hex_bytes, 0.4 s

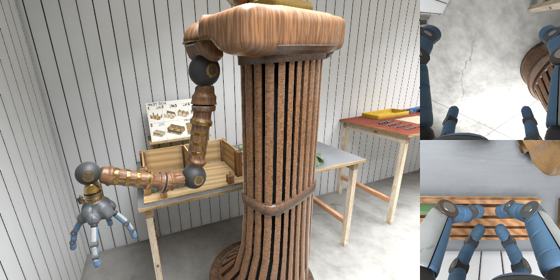R 533 497 1785, 0 100 -1, -89 0 46, 34, tips 0 -27 179, 26 0 179, 0 27 179, -27 0 179. L -448 603 738, 0 100 0, -20 0 98, 195, tips 0 110 179, 110 0 179, 0 -110 179, -110 0 179. Base. Camera 683, -2 30 96, 100 7 0

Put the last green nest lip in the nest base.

41F5428A8800800800D41800800800800800800800800800800800800800800800800800800000800800800800800800800800800800800800800800800
